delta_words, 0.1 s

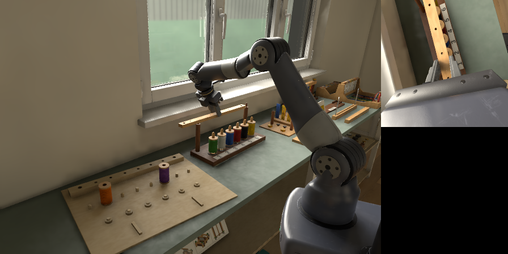R 119 423 1196, 38 87 33, 67 -1 -74, 25. Base. Camera 649, 0 38 92, 100 -1 0

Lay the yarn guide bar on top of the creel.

R right 21 up 8 away 49 tipaway 1 close 10
